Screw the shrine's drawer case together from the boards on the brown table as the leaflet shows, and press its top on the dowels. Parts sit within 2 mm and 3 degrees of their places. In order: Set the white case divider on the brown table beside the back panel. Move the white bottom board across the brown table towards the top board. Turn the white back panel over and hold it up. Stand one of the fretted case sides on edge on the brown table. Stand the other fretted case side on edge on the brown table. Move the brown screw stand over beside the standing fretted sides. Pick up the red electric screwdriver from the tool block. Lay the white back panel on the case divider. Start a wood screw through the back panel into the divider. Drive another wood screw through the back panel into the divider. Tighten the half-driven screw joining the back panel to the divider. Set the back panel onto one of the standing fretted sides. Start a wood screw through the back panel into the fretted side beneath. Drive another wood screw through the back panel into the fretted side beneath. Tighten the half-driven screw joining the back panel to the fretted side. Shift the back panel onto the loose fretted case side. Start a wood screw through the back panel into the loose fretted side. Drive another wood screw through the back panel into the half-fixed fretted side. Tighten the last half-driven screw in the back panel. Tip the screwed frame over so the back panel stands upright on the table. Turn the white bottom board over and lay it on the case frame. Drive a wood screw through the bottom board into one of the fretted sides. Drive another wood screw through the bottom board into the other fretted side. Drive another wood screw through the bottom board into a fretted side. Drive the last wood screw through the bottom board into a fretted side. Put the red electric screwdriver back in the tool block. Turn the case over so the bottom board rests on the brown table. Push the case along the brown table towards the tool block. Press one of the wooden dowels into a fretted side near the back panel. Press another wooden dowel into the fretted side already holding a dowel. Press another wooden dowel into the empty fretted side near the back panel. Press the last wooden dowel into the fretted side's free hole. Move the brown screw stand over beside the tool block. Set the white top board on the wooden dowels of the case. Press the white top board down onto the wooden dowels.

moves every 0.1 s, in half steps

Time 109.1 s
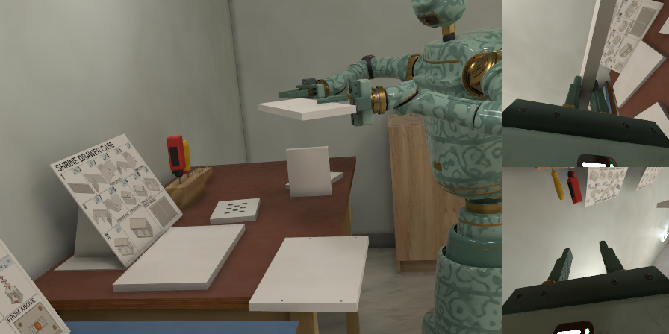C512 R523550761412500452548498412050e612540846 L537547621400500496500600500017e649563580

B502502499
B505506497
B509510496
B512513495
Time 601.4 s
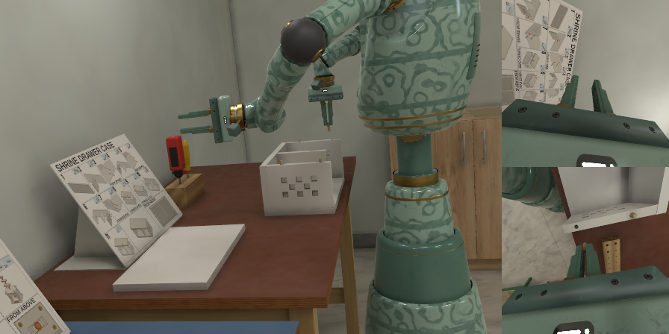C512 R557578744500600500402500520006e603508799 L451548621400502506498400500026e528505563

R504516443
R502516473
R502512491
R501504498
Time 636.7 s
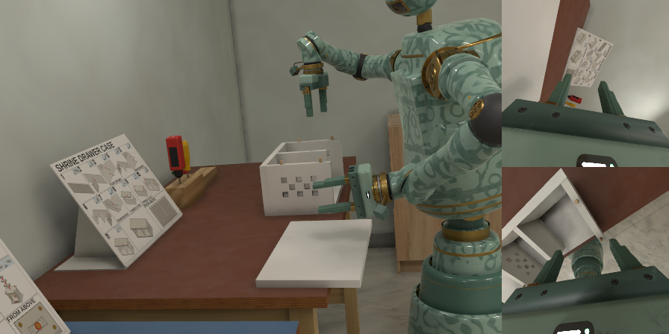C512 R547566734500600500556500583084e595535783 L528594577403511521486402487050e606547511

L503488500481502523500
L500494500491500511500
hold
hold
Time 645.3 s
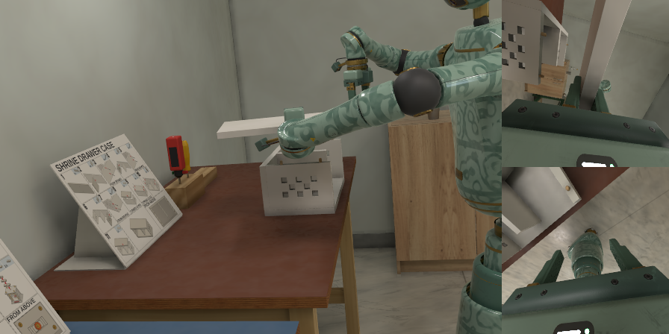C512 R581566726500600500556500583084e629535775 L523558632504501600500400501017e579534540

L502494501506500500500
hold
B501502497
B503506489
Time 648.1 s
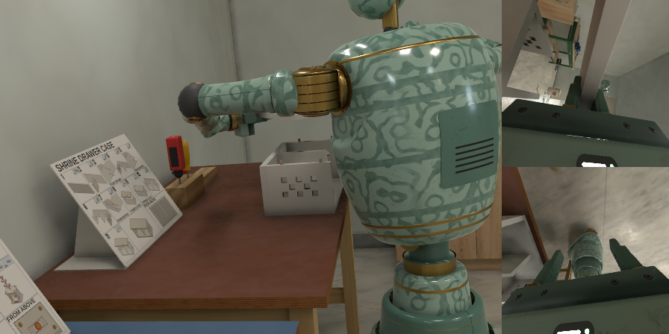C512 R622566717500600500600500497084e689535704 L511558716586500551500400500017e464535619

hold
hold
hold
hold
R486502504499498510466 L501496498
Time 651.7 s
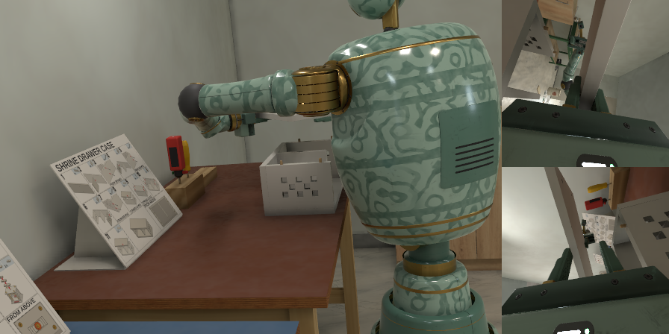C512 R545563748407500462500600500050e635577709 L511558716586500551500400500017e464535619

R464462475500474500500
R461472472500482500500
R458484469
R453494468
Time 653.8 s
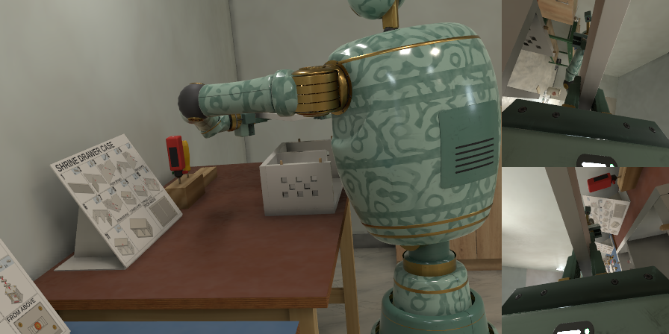C512 R530558739414500449500600500017e621571710 L511558716586501551500400500032e464534619

hold
hold
hold
L495500493
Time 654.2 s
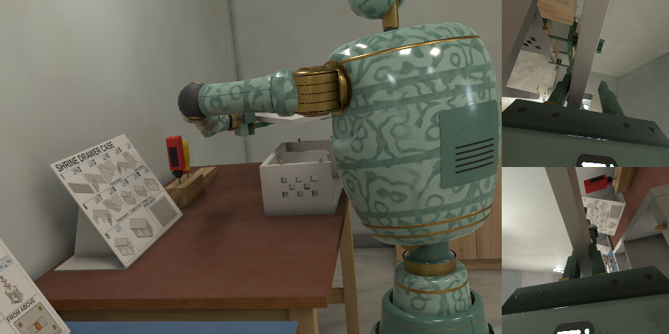C512 R530558739414503449502600502017e622570711 L511558716586500551500400500050e464535619

L486500488
L465500476
L446496465
L436488458
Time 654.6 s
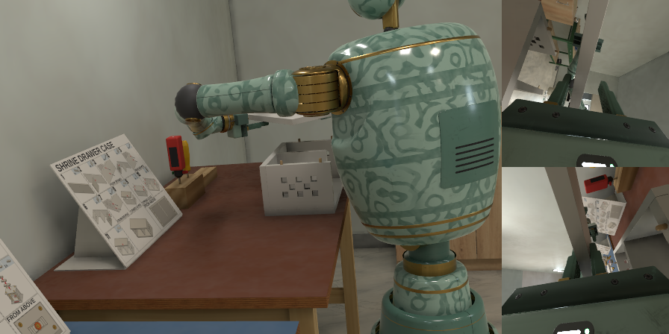C512 R530558739414502449502600502017e622570711 L504558712586500551500400500050e462535614

L440478460
L458452472
L477432483
L494436492
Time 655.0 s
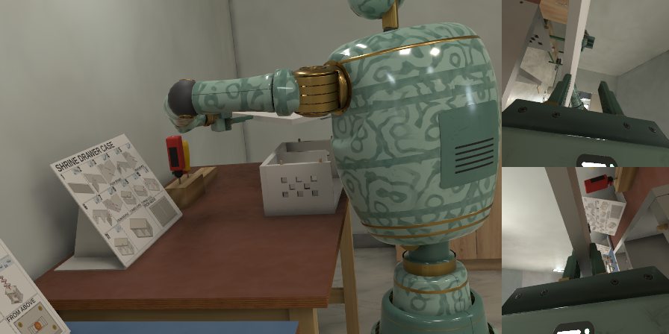C512 R530558739414502449502600502017e622570711 L494549706586500551500400500050e459530608

L500452494
L501474498
L501490498
hold
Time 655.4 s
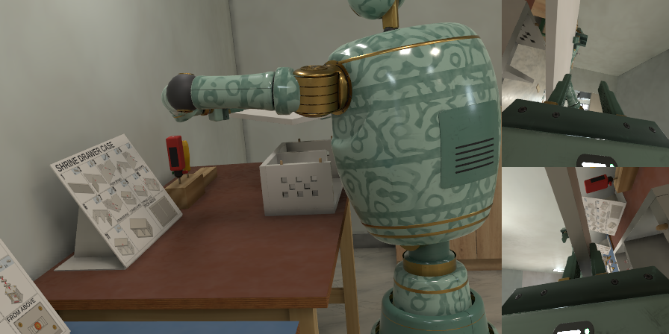C512 R530558739414502449502600502017e622570711 L494543706586500551500400500050e459528607

hold
hold
hold
L503496497
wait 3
L503496497
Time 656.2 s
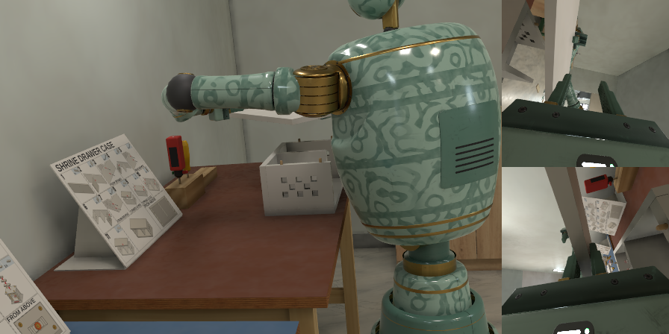C512 R530558739414502449502600502017e622570711 L494543706586500551500400500050e459528607

L504490498500500494500
L507474501498500487500
L512458505495502478500
L515438507495504469500e505492510
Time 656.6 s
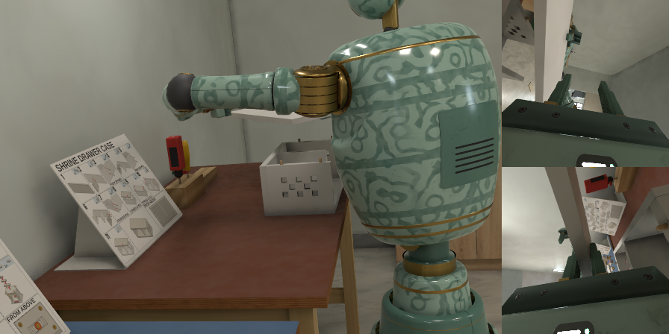C512 R530558739414502449502600502017e622570711 L495538706586493550491400502050e459528608

L515422507494504461500e505488512
L512406508492506451500e505490512
L508394506491510443500e506498518
L500384506492514435500e507496519
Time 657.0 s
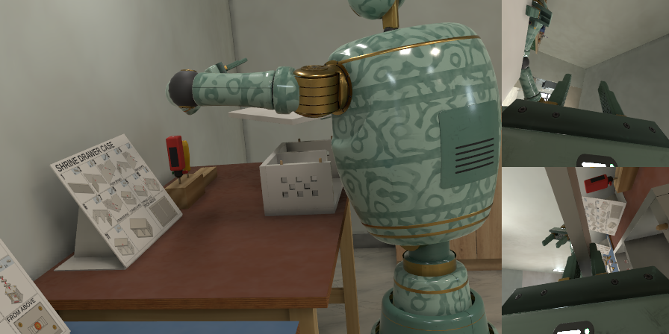C512 R530558739414502449502600502017e622570711 L497519708582467547459409509050e461526611

L493376505490518428500e509492521
L483372501488524424500e510492522
L472374499489528420500e510492522
L459382499490532416500e512490523
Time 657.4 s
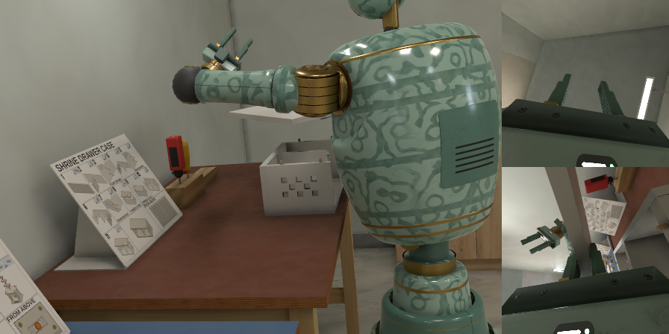C512 R530558739414502449501600502017e622570711 L494494709561432539421444526050e463524615

L445392500492536414500e512492523
L436402501494538414500e513490524
L431418501497540414500e513492524
L428436504499542415500e513494524
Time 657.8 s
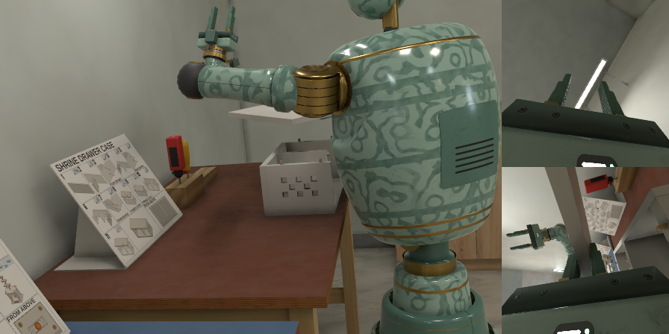C512 R530558739414502449502600502017e622570711 L480473710520407532414499551050e465521620

L426456510500544416500e515490523
L427474514503542419500e516490524
L436488517505538423500e514494520
L442504519506536429500e513494519
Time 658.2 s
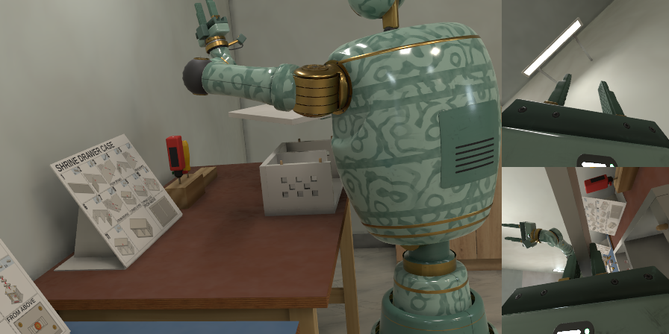C512 R530558739414502449502600502017e622570711 L465468714475408531446539574050e468520624

L451514521506532434500e514490520
L460520519506528440500e513490516
L472522518506526447500e509492511
L479522516505520454500e509492511
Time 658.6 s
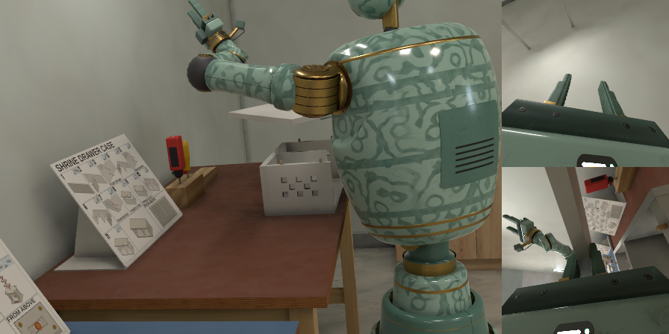C512 R530558739414502449502600502017e622570711 L456472718445424535483551584050e471518627

L486522514504516461500e510494513
L491518511503512471500e506496508
L495512506503508481500e505498507
L499504502502504488500
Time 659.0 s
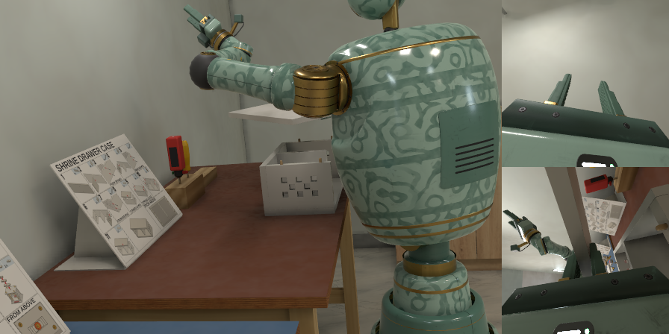C512 R530558739414502449502600502017e622570711 L454476721433437539503550586050e472517629

L501500498
hold
hold
hold
hold
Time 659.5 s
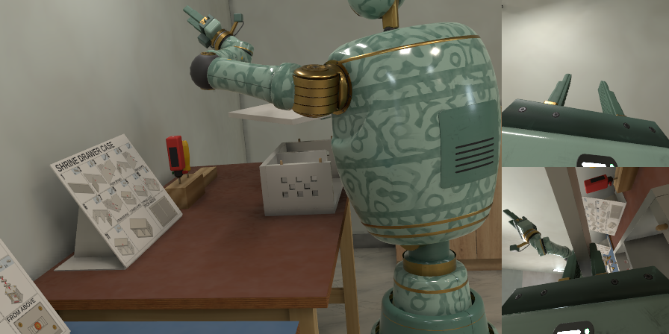C512 R530558739414502449502600502017e622570711 L454477722432438539504550586050e472517629

L503500497500502497500
L500504500501504493500
L496510505502506486500e503494503
L497518510502508476500e508490506
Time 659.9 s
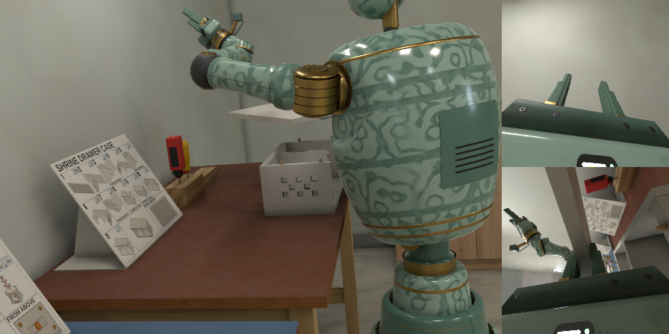C512 R530558739414502449502600502017e622570711 L453479723429443541511549586050e473517630

L500526513504512467500e509488508
L501534514505514460500e509490508
L504544517505514454500e511490509
L510554522504516449500e514484512
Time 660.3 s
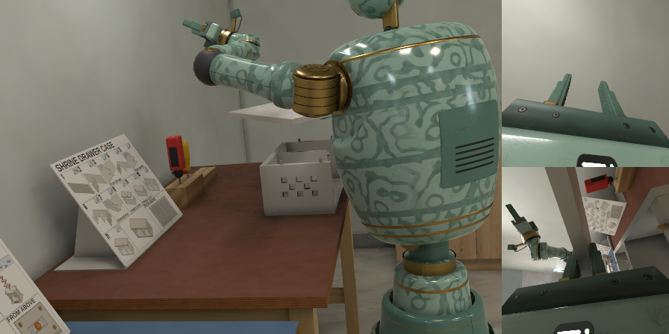C512 R530558739414502449501600502017e622570711 L453486726420461546531541586050e475515631

L520562522505516441500e515484513
L530570520505514436500e517484514
L543578518503512434500e518486516
L555586515500510429500e520484517
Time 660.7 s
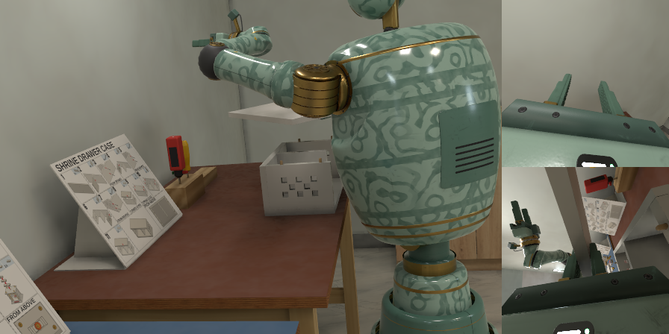C512 R530558739414502449502600502017e622570711 L460504732417502555555515582050e478512634

L570588510497506426500e521478515
Re498504499 L585590502495504425500e522480514
L597586491492500425500e525480514
L606584480486498427500e524480512
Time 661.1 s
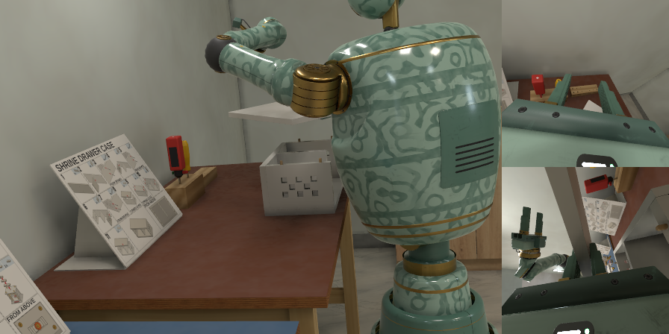C512 R530558739414502449501600502017e622570711 L479523732431546555556487581050e482508637

L617578471483494430500e525482514
L620570460480492433500e524482512
L622562452475490437500e525480511
L620548442473490443500e523480509
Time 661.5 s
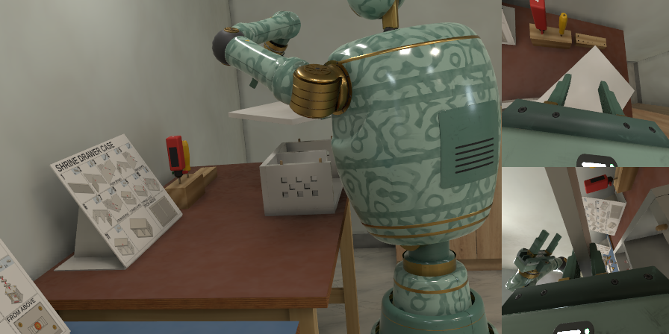C512 R530558739414502449502600502017e622570711 L504537723458580542542476588050e487504639

L617538437470488449500e522488511
L610528436469488456500
L600520435468488460500
L588512436470490467500e519486506
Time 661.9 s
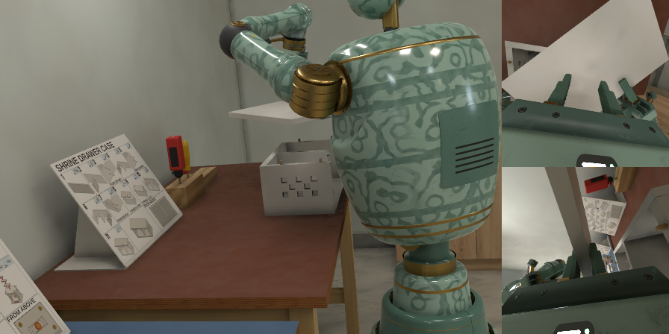C512 R530558739414502449502600502017e622570711 L527543710482596520528485595050e492500641

L577504440474490472500e512496505
L567500446475492476500
L553498456479494482500
L540498466485496487500
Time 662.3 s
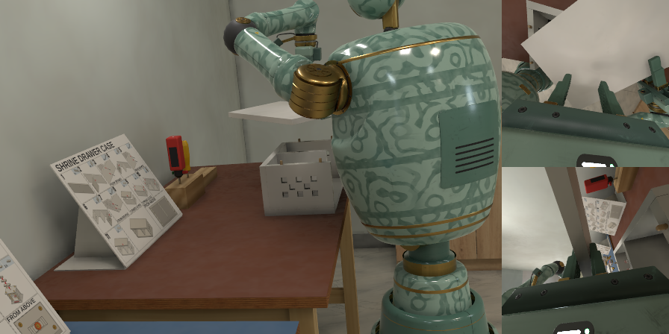C512 R530558739414502449502600502017e622570711 L540543700497600504521497598050e495498642

L526496475489498491500
L513496485494498495500e500504503
hold
hold
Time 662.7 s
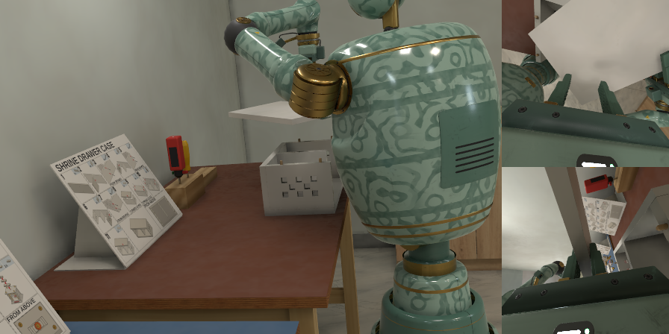C512 R530558739414502449502600502017e622570711 L542542697500600500520500598050e496498642

hold
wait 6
R503494500
R508498509496504505500
R517502523496510505500
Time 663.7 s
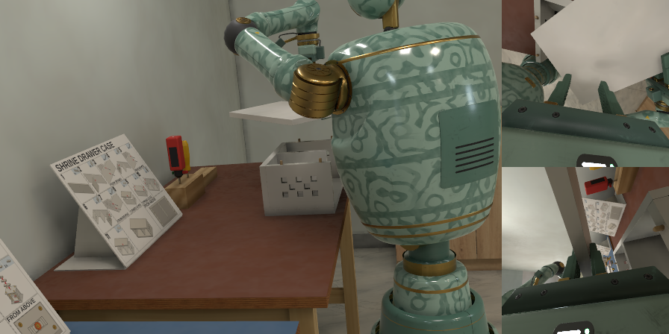C512 R531559740413502451501600502017e622570711 L542543697500600500520500598050e496498642

R535512548495520503500
R553520571495528503500
R562526587493534505500
R567526591495534506500
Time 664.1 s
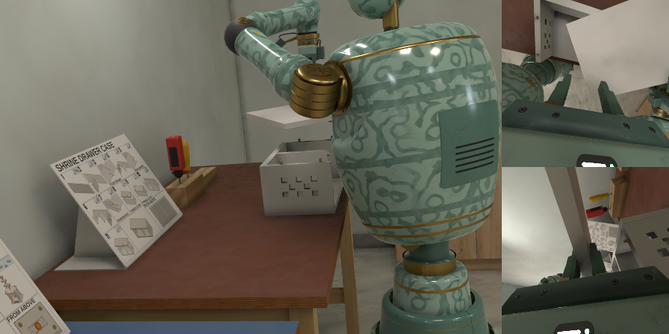C512 R540563754405502469501600501017e630573710 L542543697500600500520500598050e496498642

R567526594496534505500
R569528595495536503500
R569526595495536506500
R570526594495536506500
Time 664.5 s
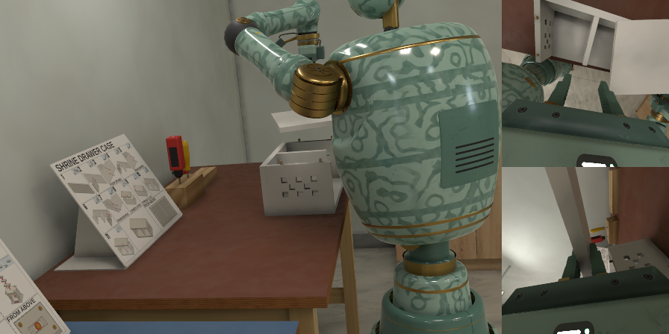C512 R554571775400501495501600500017e636574710 L542543697500600500520500598050e496498642

R568526589496534505500
R564524583496532505500
R548514561498524506500
R530504539499514507500
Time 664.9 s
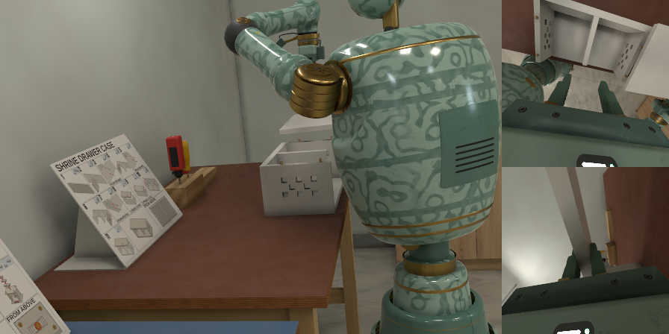C512 R568577794402502521501600499017e638572712 L542543698500600500520500598050e496498642

R514498514499506507500
hold
hold
hold
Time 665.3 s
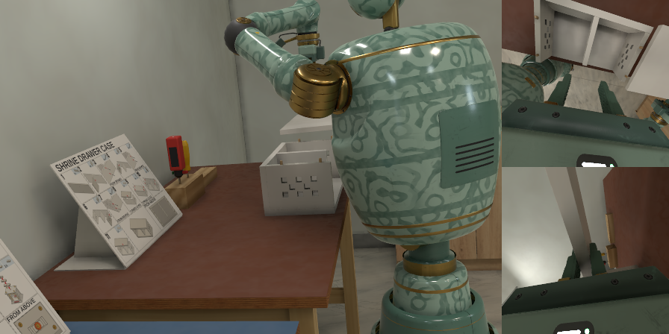C512 R569578795402501522501600499017e638570712 L542543698500600500520500598050e496498642

R497490485
R494488466
R492488435
R488486409
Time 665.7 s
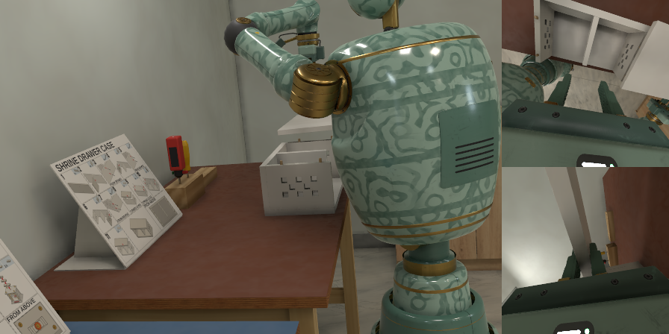C512 R567577787403502524501600498017e643578707 L542543698500600500520500598050e496498642

R484486392501496508500
R482482388
R482482388501494508500
R484482389
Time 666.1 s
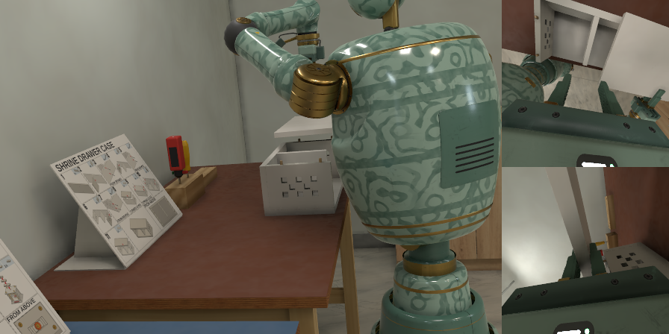C512 R564576764403500523500600498017e656590694 L542543697500600500520500598050e496498642

R483484391501494508500
R483484391
R483484391
R483484391
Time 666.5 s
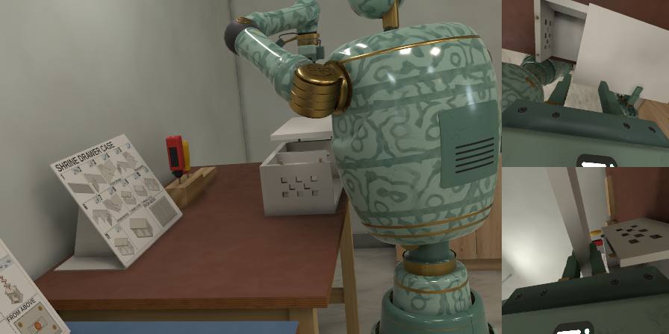C512 R561574742403499523499600499017e666593684 L542543697500600500520500598050e496498642

R481484389501494508500
R481484389
R479484388
R481484389
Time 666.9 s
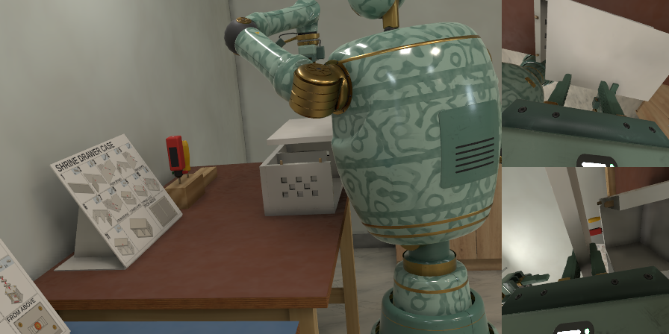C512 R557573720403499523499600500017e671596675 L542543697500600500520500598050e496498642

R482486398499494510500
R484490413
R488496443
R495498469
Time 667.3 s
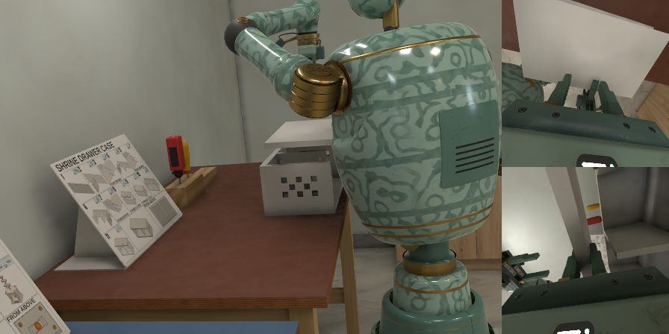C512 R555573706402497521497600500017e668602663 L542542697500600500520500598050e496498642

R498498487
hold
hold
hold
R496498499
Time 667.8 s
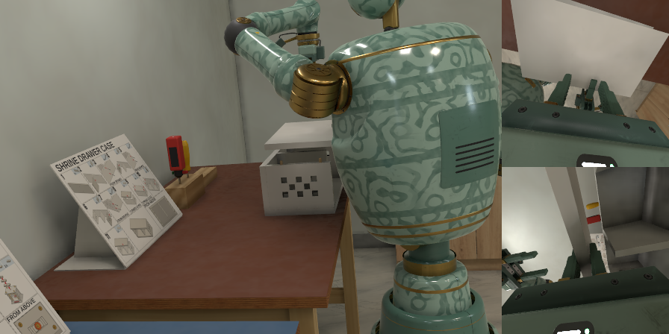C512 R555574705402497520497600500017e668603662 L542543697500600500520500598050e496498642

R492504501
R489508501499502504500
R487512500
R486514498
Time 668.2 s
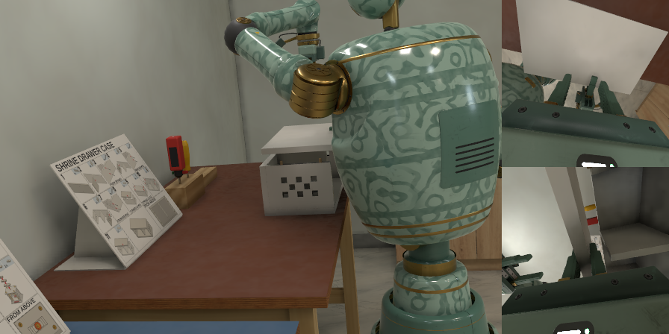C512 R552577705402498522498600500017e666604661 L542543697500600500520500598050e496498642

R486512501499500504500e487508494
R489510501499502504500e485508493
R492506501e491506495
R494500498e499500502
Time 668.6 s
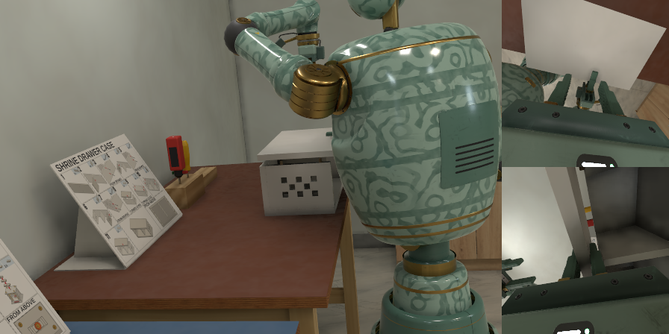C512 R550581706403498523498600500017e663605659 L542543697500600500520500598050e496499642

hold
hold
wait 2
R501494498
R501496498499500504500
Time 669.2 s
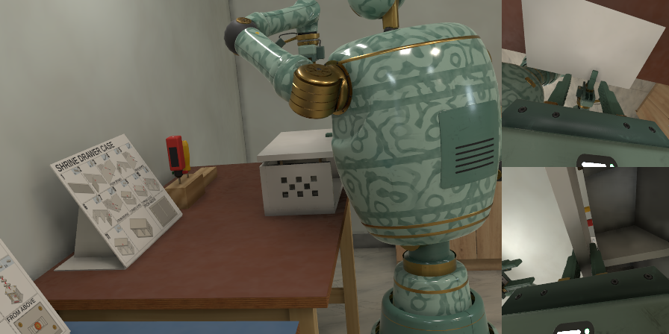C512 R550581706403498522498600500017e663605660 L542543697500600500520500598050e496498642

R501498498
R500496497
R500500497
R500502497
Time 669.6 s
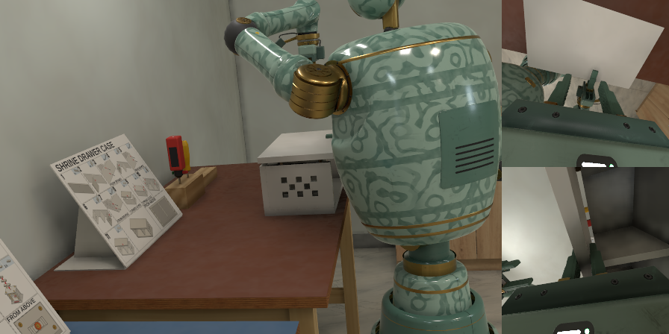C512 R550583706403499522499600500017e664605660 L542543697500600500520500598050e496498642

R500504497
R500504497
R500508497
R500508497
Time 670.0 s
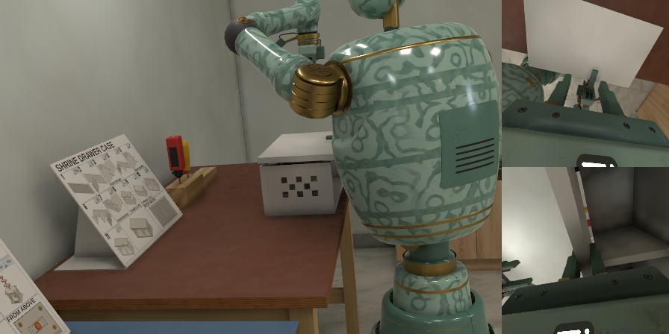C512 R550583706403498522497600500017e665604660 L542542697500600500520500598050e496498642

hold
hold
R500500500500500500500
hold
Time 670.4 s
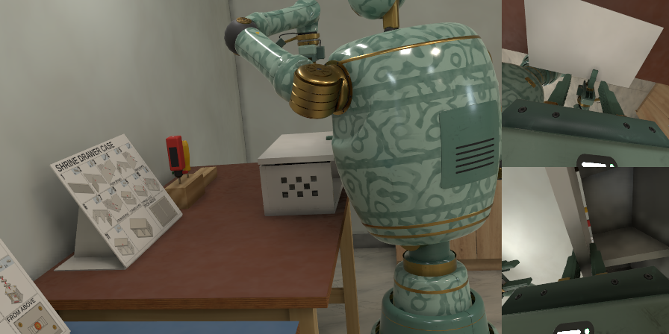C512 R550584707403498522498600500017e665604660 L542543697500600500520500598050e496499642

hold
hold
R500500500500500500500
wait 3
R500500500500500500529
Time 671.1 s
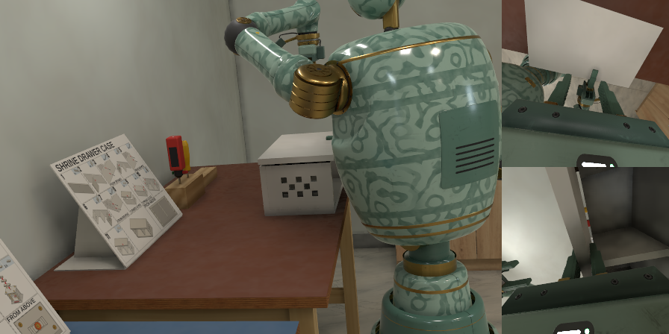C512 R550584707403498522498600500017e665605660 L542542697500600500520500598050e496498642

hold
hold
R501498498
hold
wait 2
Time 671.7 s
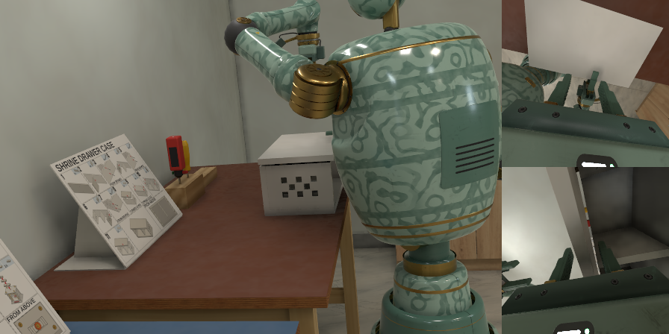C512 R550584707403498522498600500046e665605660 L542542697500600500520500598050e496498642

R507502504500500503500
R518506513499500504500
R537506531
R552502544
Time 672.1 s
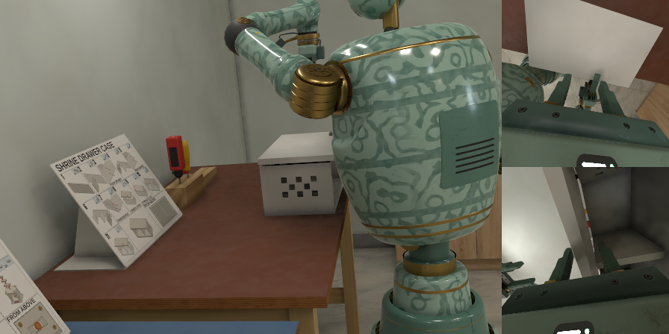C512 R554585710403497522497600499046e671601665 L542542697500600500520500598050e496498642

R561500555e573434559
R564502557e547462519
R563500556
R556500548
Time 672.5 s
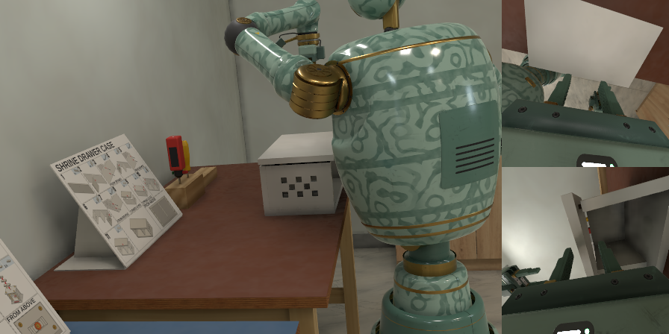C512 R567585721403497522497600499046e682592671 L542543697500600500520500598050e496499642

R541500535
R526500522
R511498509
hold
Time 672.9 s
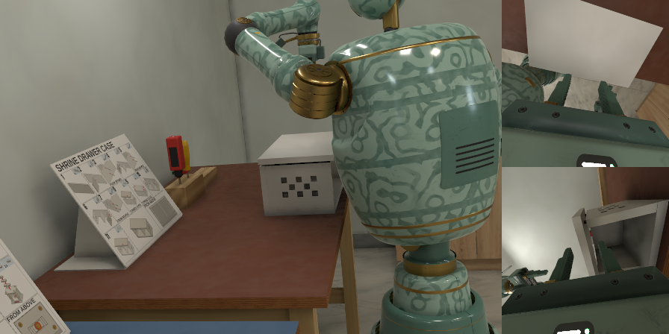C512 R573585727403497522497600500046e682593668 L542542697500600500520500598050e496499642

hold
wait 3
R498502499
hold
hold
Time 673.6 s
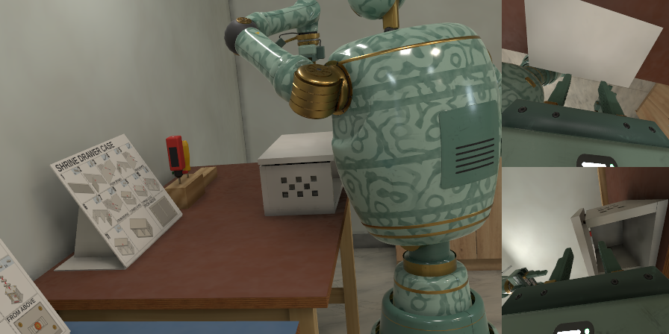C512 R573586727403497522497600500046e682593668 L542542697500600500520500598050e496498642

R500496500501500498460 L500500497500502500460
R500482500508498494460 L498508487500514500460
R497462500520498486466 L491518474500528500460
R492432504539496470500 L482534453500552500500
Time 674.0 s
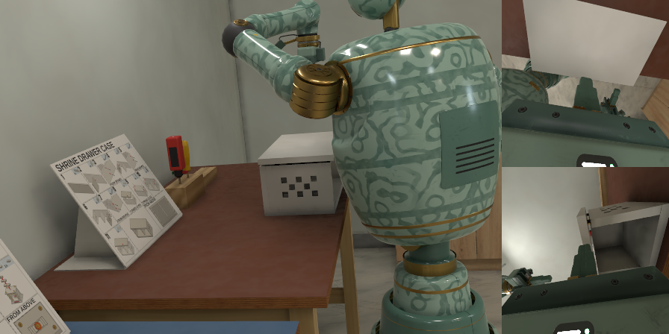C512 R573582727402500521502600506000e685588673 L541544695500600500530500595000e493500641

R490406505552492457500e550350621 L476548435498572499500
R492388506560488451500e520368601 L473558424497584500500e433574477
R492382509564486449500 L469562419499590502500e435582471
R494382510564482449500 L471560417499592502500e442580466
